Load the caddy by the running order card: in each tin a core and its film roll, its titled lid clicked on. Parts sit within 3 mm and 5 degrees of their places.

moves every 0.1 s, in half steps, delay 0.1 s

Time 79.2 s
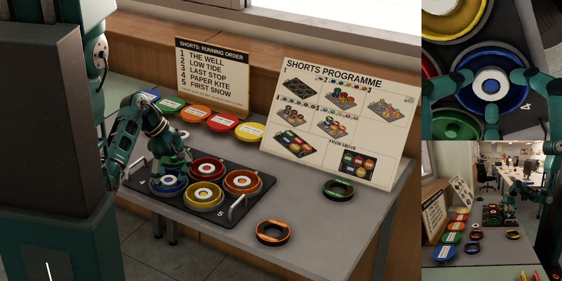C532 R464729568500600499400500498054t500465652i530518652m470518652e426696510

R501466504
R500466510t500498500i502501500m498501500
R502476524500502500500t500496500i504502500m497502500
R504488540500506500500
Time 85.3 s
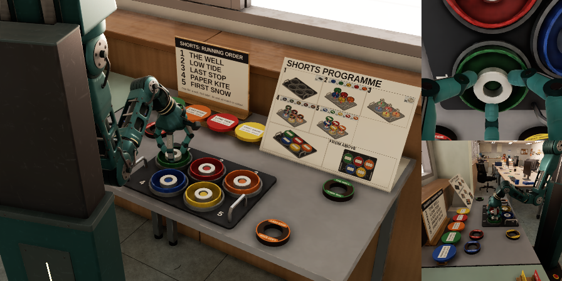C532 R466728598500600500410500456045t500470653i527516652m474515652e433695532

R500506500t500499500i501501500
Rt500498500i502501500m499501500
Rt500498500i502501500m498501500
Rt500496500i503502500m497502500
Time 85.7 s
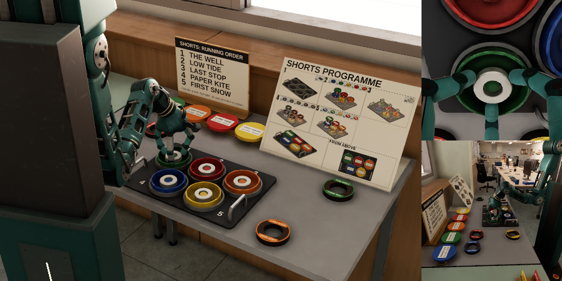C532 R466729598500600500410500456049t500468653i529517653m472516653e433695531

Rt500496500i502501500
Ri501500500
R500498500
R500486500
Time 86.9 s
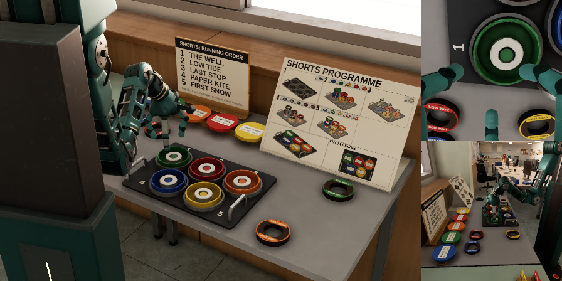C532 R461720609501600500417501444084t500449653i543525653m457525653e433693540

R442492600501460502500
R440494604501460502500
R441496603501462502500
R441502603501460502500
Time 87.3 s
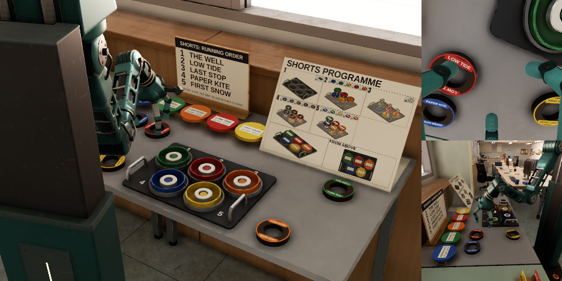C532 R448719631500600500437500423094t500445653i548527653m453527653e432687555

R441508603501460502500
R443518599503462500500
R449526590503466500500
R458534572503472500500
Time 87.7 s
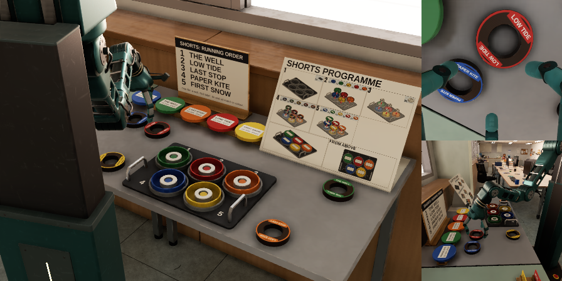C532 R435721652500600499462499408094t500445653i548527653m453527653e429677570

R468536556503480500500
R480528536503486500500
R490518523503492500500
R497510510
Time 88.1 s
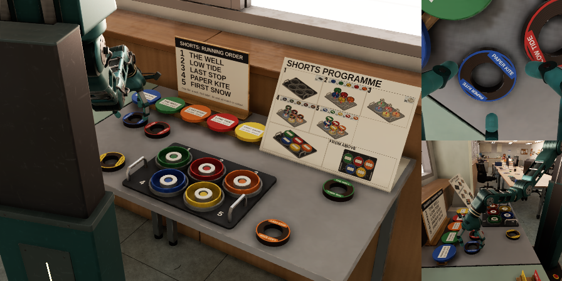C532 R429728663501600499475499403094t500445653i548527653m453527653e426668580

hold
R502502499501500502500
hold
hold
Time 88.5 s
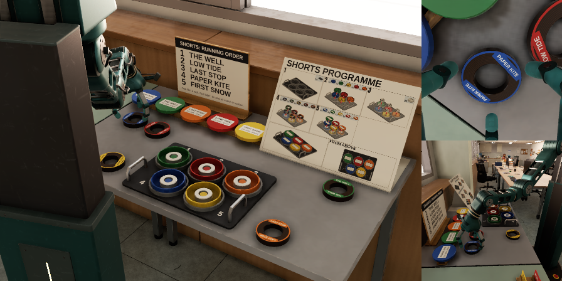C532 R429728664500600500476500403094t500445653i548527653m453527653e426667581

R501514502
R501528502t500502500i498499500m502499500
R501526502t500508500i493496500m507496500
R501516502t500511500i490494500m510494500
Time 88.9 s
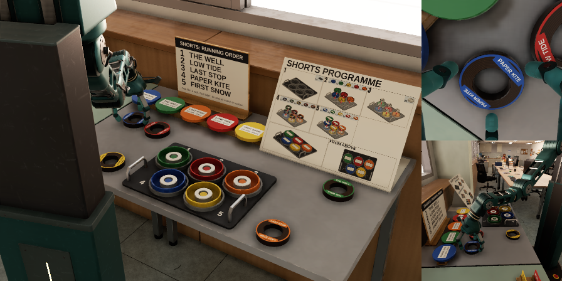C532 R429732664500600500476500403092t500445653i547527653m453527653e426667581

R500508500t500501500i498499500m502499500
Rt500503499i494496499m507496499
Rt500508498i488493498m512493498
Rt500512498i485492497m515491497
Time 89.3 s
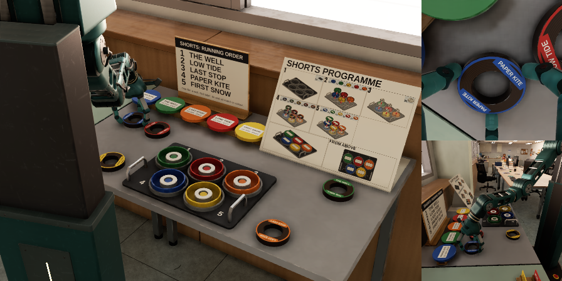C532 R429734664500600500476500403084t500450653i543525652m457525653e426666582

Ri486492498
Rt500510499
R500500500
R500490500e500490500
R500476500e500474500
R501464502e500462503
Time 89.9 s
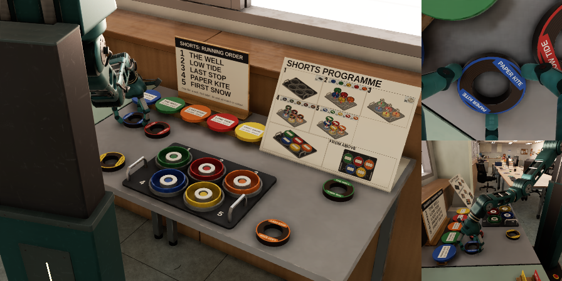C532 R429733664500600500476500403082t500450652i542524652m457525652e426666582

R500464500e501464502
R500476500e500476500
hold
hold
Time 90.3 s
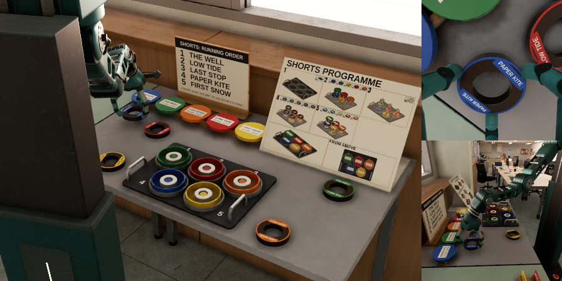C532 R429726664500600500476500403082t500450652i542524652m457525652e426659582

hold
hold
hold
R500482500
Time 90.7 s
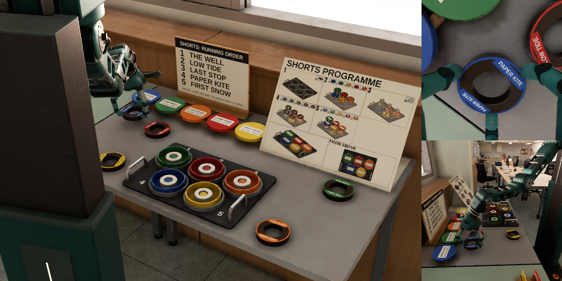C532 R429727664500600500476500403082t500450652i542524652m457525652e426659582

R500470500
R502474496
R504486489499504498500
R510492474499512498500
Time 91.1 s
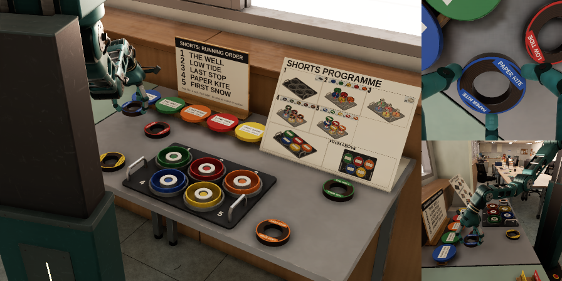C532 R430722664500600500476500403082t500450652i542524652m457525652e427660581

R515492458500520500500
R523492436500530500500
R531492417498540501500
R537492402498548501500
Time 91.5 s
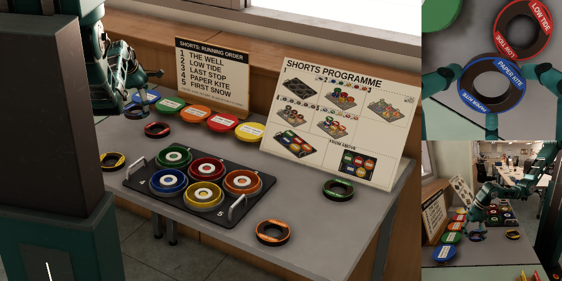C532 R433720653500600501458501409082t500450652i542524652m457525652e427668573

R539492392499552498500
R541494388499554498500
R541494388497554500500i487492498m513491498
R541496388497554500500
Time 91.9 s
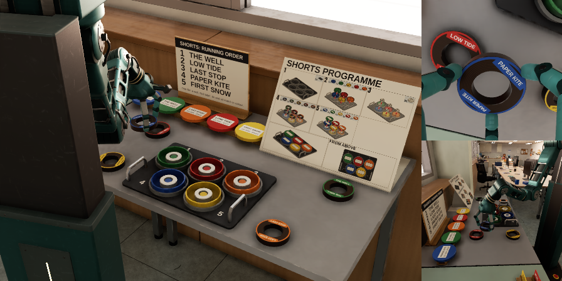C532 R442718630500600501427501432082t500450652i542524652m457525652e428679556

R541498388497554500500i487492498m513491498
R541498388497554500500i487492498m513491498
R543498387497556500500i487492498m513491498
R543500387497554500500i487492498m513491498
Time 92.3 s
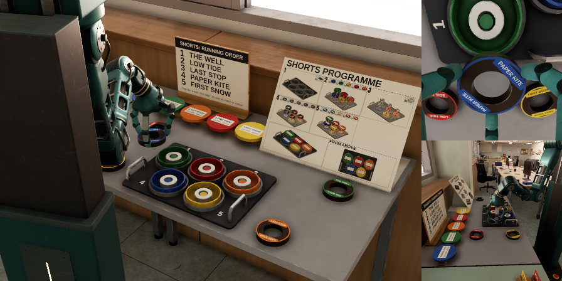C532 R451718605500600501406500466082t500450652i542524652m457525652e429685540

R541502388497554500500i487492498m513491498
R539508392497552500500i487492498m513491498
R535512400497548500500i487492498m513491498
R531514417497542500500i487492498m513491498
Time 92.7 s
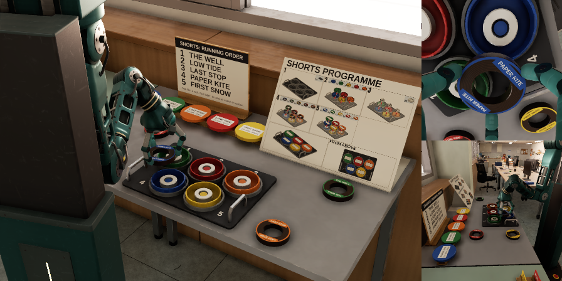C532 R459719581500600501400500505082t500450652i542524652m457525652e430688525

R526514433497534500500i487492498m513491498
R518510452499522498500i487492498m513491498
R510506471499514498500i487492498m513491498
R504502486i487491498m513490498
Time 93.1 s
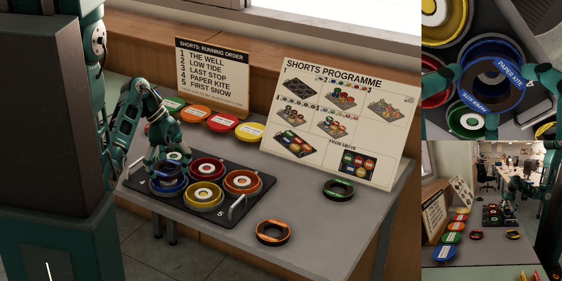C532 R464721568500600501404500527082t500450652i542524652m457525652e428689516

Ri487491498m513490498
Ri487491498m513490498
Ri487491498m513490498
R500502500i487491498m513490498
R498508501i487491498m513490498
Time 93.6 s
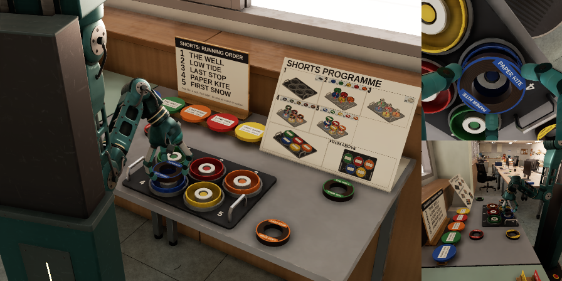C532 R464721567500600500404500528082t500450652i542524652m457525652e427689515

R498516501500502500500i487491498m513490498
R498520501i487491498m513490498
R500520500501500502500t500508499i490493498m510493498
R500516500t500503500i497498500m503497500
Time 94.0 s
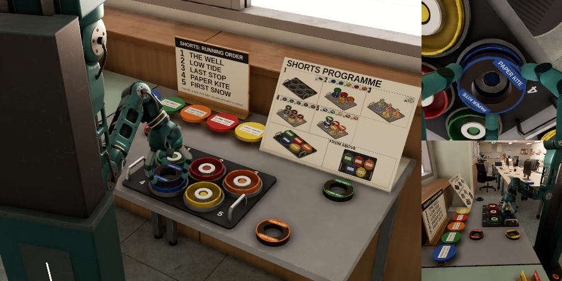C532 R464725568500600500404500529082t500450652i542524652m457525652e427689514

R500510500t500499500i501500500m499500500
R500504500t500499500i501501500m499501500
Rt500498500i501501500m499501500
R500500500t500498500i502501500m498501500
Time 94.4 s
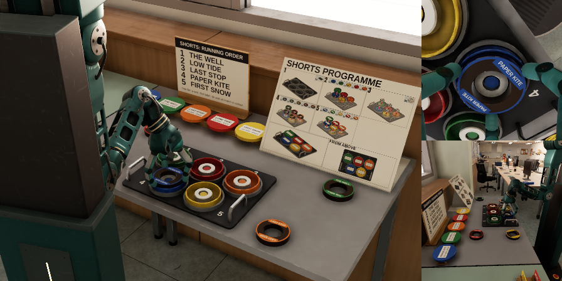C532 R464727568500600500404500529086t500449652i544525652m456526652e427689513

Rt500495500i504502500m496502500
Rt500496500
Ri503502500
R500498500
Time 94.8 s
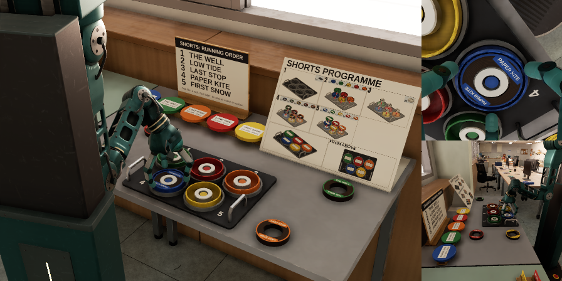C532 R464727568500600500404500529093t500445652i547527652m453527652e427689513

R500486500
R500472500
R497474502500498500500
R492482506500496500500t500498500i502501500m498501500
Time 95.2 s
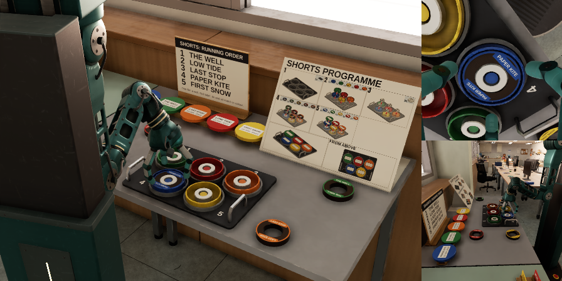C532 R464723568500600500404500529095t500444652i548528652m452528652e427689514

R480488513500488500500t500497500m497501500
R466490522500478500500i502501500
R449490536500468500500t500499500
R435490547500460500500
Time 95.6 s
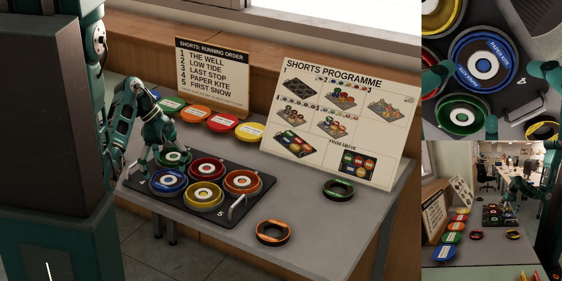C532 R459720571500600500401500517099t500442652i550529652m450529652e428689515

R423492554498452501500
R414496559498446501500
R411500561501444502500
R412504560501446502500
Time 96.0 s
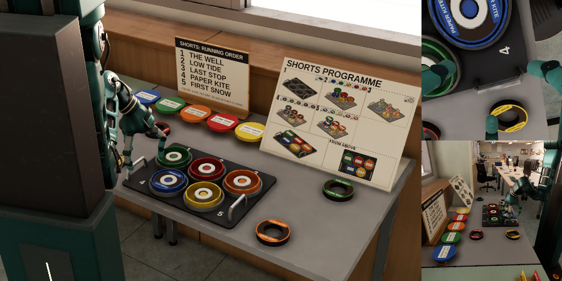C532 R441719583501600499402501480100t500442652i550529652m450529652e428689519

R415516557501448502500
R423528554501452502500
R437536545500460503500
R451536534500468503500
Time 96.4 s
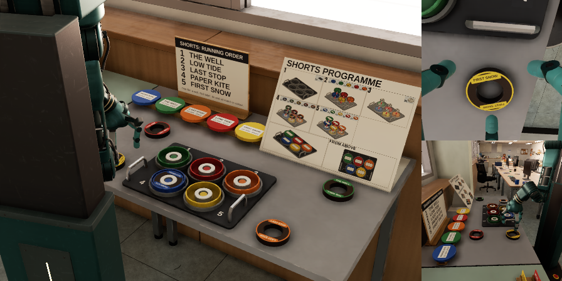C532 R424723595501600499416501446100t500442652i550529652m450529652e425688526

R467528523502478503500
R482518512502488503500
R492508506501496502500
hold
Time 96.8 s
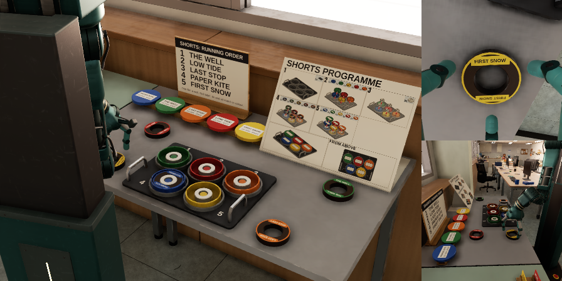C532 R418728599500600500424500434100t500442652i550529652m450529652e424688528

hold
hold
R502516499
R502528499502498499500t500503500i497498500m503499500
R502526499t500509500i493496500m507496500
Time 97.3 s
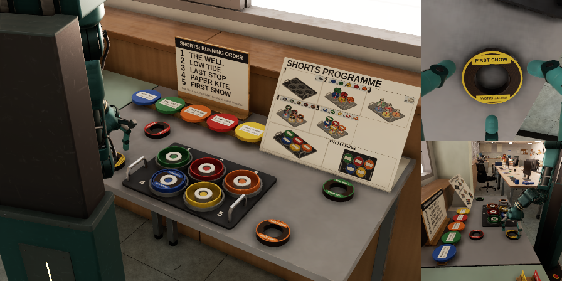C532 R417730600500600500425500434100t500442652i550529652m450529652e424688527

R502516499t500512500i489494500m511494500
R500508500t500511500i490494500m511494500
Rt500501500i497498500m503498500
Rt500504499i492495499m508495499
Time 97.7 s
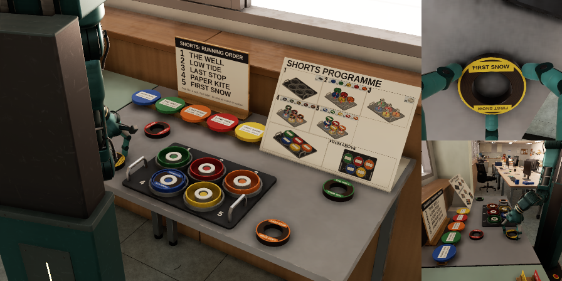C532 R418734600500600500425501434084t500450653i543525652m456525653e425688526

Rt500509499i486492498m513492498
Rt500511498i485491497m515491497
Rm514492498
R500500500
R500486500i486492498
R500470500
R503454500500502500500
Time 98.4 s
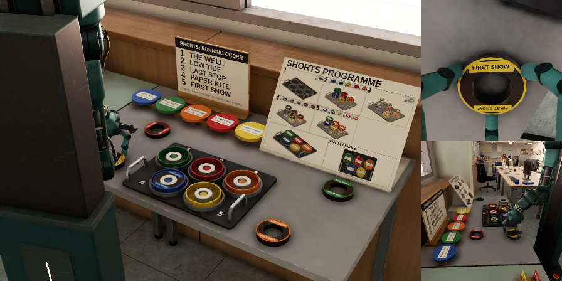C532 R418732600500600500425500434082t500451652i542525652m457525652e425688526

R509446495500506500500
R524452486500514500500
R541462475500522500500
R560472457500534500500
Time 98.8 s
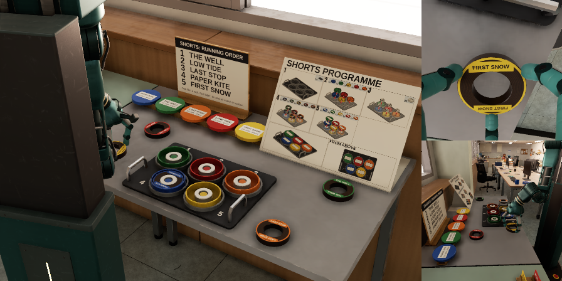C532 R421722598500600501420501440082t500451652i543525652m457525652e424688528

R576480442498544501500
R589490429498554501500
R596498418499560498500
R594502410499562498500
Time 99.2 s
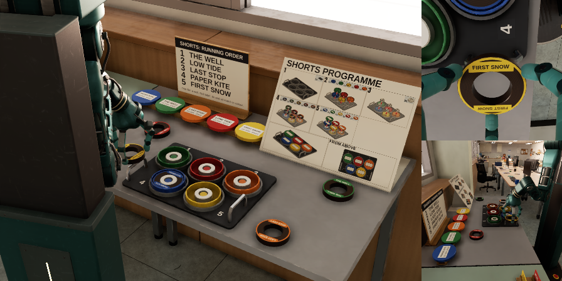C532 R438718584499600501404499471082t500451652i543525652m457525652e427689521

R589502403499562498500
R583502398499562498500
R577502395499562498500
R572504391499564498500
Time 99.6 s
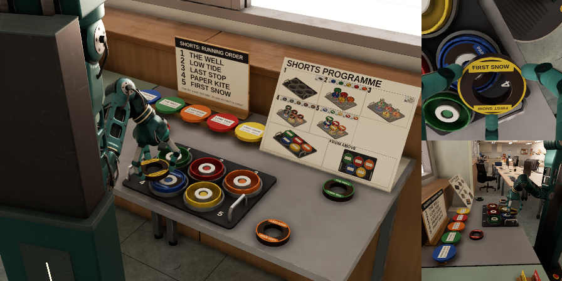C532 R457718563499600501401499516082t500451652i543525652m457525652e426688509

R568506390499564498500
R561506390496564498500
R555506390496564498500
R546508394499560498500
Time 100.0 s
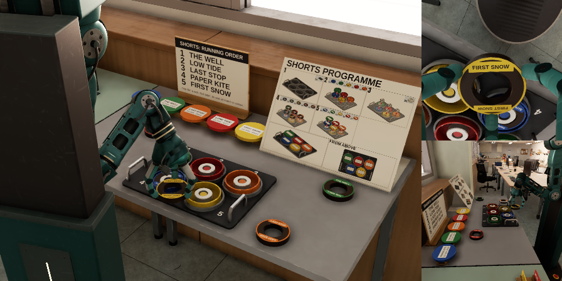C532 R471719539499600501420498560082t500451652i543525652m457525652e418687504

R538510400499556498500
R528510416496550498500
R523508436496540498500
R516506456497528500500
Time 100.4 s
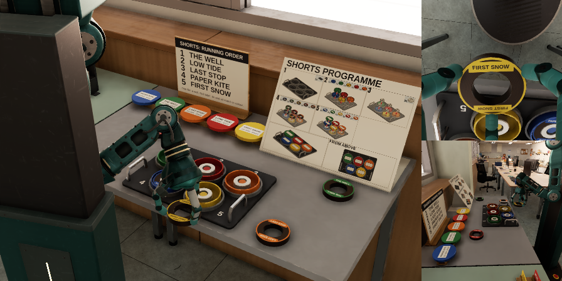C532 R478721520500600501450499586082t500451652i543525652m457525652e413687509

R509502473497516500500
R504502486
R502500496499502498500
hold
